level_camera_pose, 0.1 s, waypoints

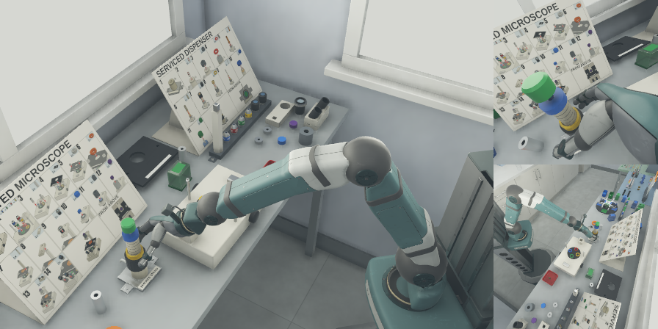R -258 987 753, -64 56 -53, -40 34 85, 84, tips 15 -4 124, 24 95 126, 6 96 126. Base. Camera 1930, 0 68 73, 100 -1 0
R435747438436556447460534585084t500500500i500500500m500500500 B500500500

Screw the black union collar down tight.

R436749432437556446457533584085i500502500m500501500 B500500499
